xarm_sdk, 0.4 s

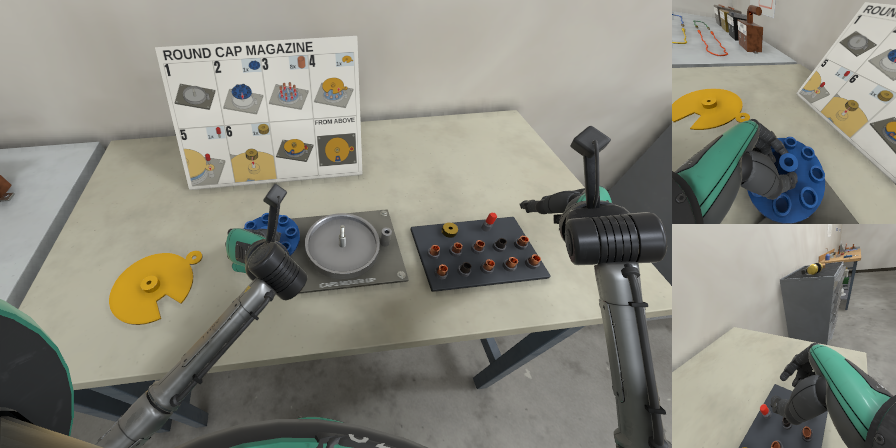R 522 -225 144, 61 35 -71, 49 -87 0, 14, tips 15 26 124, 15 67 125, 6 43 75, -10 40 66, -21 39 60. L 432 251 31, 72 -1 -69, 6 -100 8, 14, tips 15 -26 125, 15 -67 126, 7 -44 74, -10 -40 66, -21 -39 60. Base. Head 13 49. Camera 93 18 533, 61 15 -77, 23 -97 -1
right.set_servo_cartesian([522.1, -225.1, 144.1, -180.0, -44.7, 29.6])
right.set_gripper_position(125)
right.move_thumb(15.3, 26.2, 124.1)
right.move_index(15.1, 67.3, 125.0)
right.move_middle(6.3, 43.5, 74.8)
right.move_ring(-9.9, 40.2, 66.1)
right.move_little(-21.5, 39.0, 59.6)
left.set_servo_cartesian([431.7, 251.4, 30.5, 173.5, -45.8, 8.1])
left.set_gripper_position(126)
left.move_thumb(14.9, -26.2, 124.8)
left.move_index(15.0, -67.1, 125.9)
left.move_middle(6.7, -43.8, 74.0)
left.move_ring(-10.0, -40.1, 65.9)
left.move_little(-21.3, -39.1, 59.8)
base.move(0.0, 0.0, 0.0)
head.move(13.5, 48.6)

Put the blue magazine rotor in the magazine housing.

right.set_servo_cartesian([522.2, -225.2, 144.0, -180.0, -44.7, 29.6])
right.set_gripper_position(126)
right.move_thumb(15.4, 26.2, 124.1)
right.move_index(14.9, 67.7, 125.1)
right.move_middle(6.2, 43.4, 74.9)
right.move_ring(-10.2, 40.2, 66.8)
right.move_little(-21.2, 39.8, 59.3)
left.set_servo_cartesian([431.0, 251.2, 35.8, 173.5, -45.8, 8.1])
left.set_gripper_position(0)
left.move_thumb(16.9, -48.5, 117.4)
left.move_index(19.0, -44.1, 117.9)
left.move_middle(6.7, -43.9, 68.7)
left.move_ring(-9.9, -40.1, 60.6)
left.move_little(-20.3, -40.2, 54.5)
